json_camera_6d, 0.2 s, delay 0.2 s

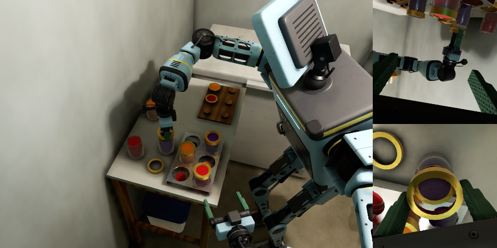R -87 34 1226, -1 66 75, -19 -73 65, 69. L 117 246 937, -25 -57 78, -97 18 -17, 100. Base. Camera 1054, 1 -67 -74
{"right": {"position": [-0.087, 0.034, 1.226], "rotation": [-0.981, 0.137, -0.138, -0.194, -0.735, 0.650], "gripper": 0.069}, "left": {"position": [0.117, 0.246, 0.937], "rotation": [0.041, 0.799, 0.600, -0.968, 0.180, -0.174], "gripper": 0.100}, "base": [0.000, 0.000, 0.000]}

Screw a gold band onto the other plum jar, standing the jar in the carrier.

{"right": {"position": [-0.088, 0.037, 1.228], "rotation": [-0.980, 0.134, -0.146, -0.197, -0.736, 0.648], "gripper": 0.058}, "left": {"position": [0.117, 0.246, 0.938], "rotation": [0.040, 0.799, 0.600, -0.968, 0.180, -0.175], "gripper": 0.100}, "base": [0.000, 0.000, 0.000]}
